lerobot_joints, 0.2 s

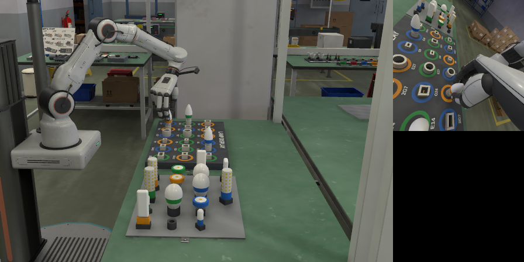R joints -40 32 84 -57 121 115, 491 262 94, 0 -1 -100, -41 -91 1, 27, tips 21 42 177, 34 90 177, 9 90 178, -14 61 79, -31 59 72. Torso joints 418. Base. Camera 678 -1632 662, -3 95 -32, 100 3 1
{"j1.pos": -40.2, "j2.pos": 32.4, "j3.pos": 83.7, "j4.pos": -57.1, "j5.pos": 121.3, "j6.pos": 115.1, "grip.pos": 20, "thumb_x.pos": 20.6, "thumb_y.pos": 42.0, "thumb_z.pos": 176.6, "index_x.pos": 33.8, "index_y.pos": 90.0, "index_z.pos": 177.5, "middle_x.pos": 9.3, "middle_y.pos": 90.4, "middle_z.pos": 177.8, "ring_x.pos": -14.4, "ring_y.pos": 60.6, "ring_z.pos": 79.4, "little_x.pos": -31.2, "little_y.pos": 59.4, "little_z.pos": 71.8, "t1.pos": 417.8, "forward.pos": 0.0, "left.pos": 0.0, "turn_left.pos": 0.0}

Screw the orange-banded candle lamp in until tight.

{"j1.pos": -40.2, "j2.pos": 31.8, "j3.pos": 84.4, "j4.pos": -56.7, "j5.pos": 120.2, "j6.pos": 114.9, "grip.pos": 10, "thumb_x.pos": 19.6, "thumb_y.pos": 42.0, "thumb_z.pos": 176.7, "index_x.pos": 33.8, "index_y.pos": 89.0, "index_z.pos": 177.5, "middle_x.pos": 9.3, "middle_y.pos": 89.4, "middle_z.pos": 177.8, "ring_x.pos": -14.7, "ring_y.pos": 61.0, "ring_z.pos": 78.9, "little_x.pos": -30.6, "little_y.pos": 59.4, "little_z.pos": 71.8, "t1.pos": 417.8, "forward.pos": 0.0, "left.pos": 0.1, "turn_left.pos": 0.0}
